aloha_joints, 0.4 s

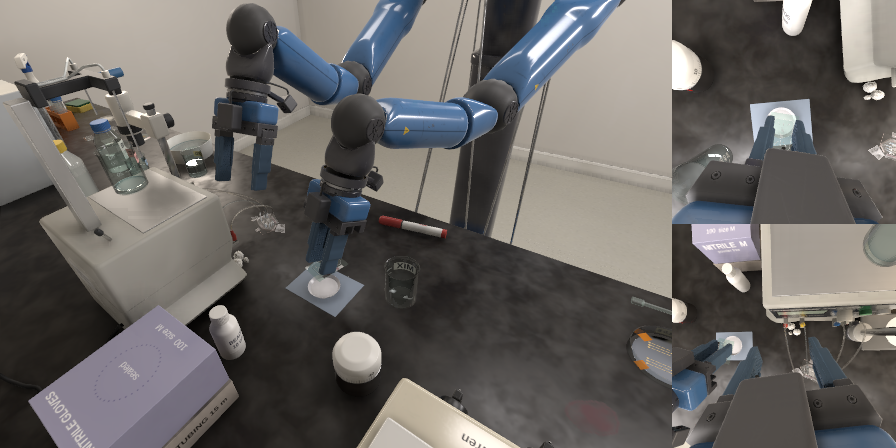R joints -6 59 67 1 -100 -2, 782 -139 170, 43 6 -90, 15 -99 0, 68. L joints -16 58 50 0 -85 0, 780 21 63, 37 -10 -92, -26 -96 0, 27. Torso joints 606. Camera 1088 324 461, -60 -52 -60, -61 79 -7
[-0.271, 1.006, 0.878, 0.000, -1.486, 0.003, 0.29, -0.104, 1.032, 1.166, 0.020, -1.748, -0.034, 0.72, 0.606]

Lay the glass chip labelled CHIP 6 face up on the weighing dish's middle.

[-0.271, 1.001, 0.873, 0.006, -1.475, -0.004, 0.26, -0.104, 1.031, 1.166, 0.020, -1.748, -0.034, 0.72, 0.606]
